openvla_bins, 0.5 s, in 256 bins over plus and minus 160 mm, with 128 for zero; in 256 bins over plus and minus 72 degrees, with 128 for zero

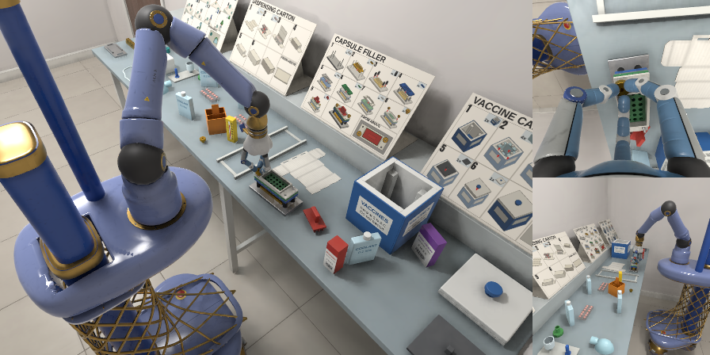R -25 -29 1194, 1 71 71, 100 -6 5, 12, tips 0 -12 143, 16 4 145, -9 10 143. Base. Camera 906, 0 -72 -69

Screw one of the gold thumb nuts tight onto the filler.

128 125 125 128 124 124 0 128 111 137 147 138 143 110 140 141 128 128 128
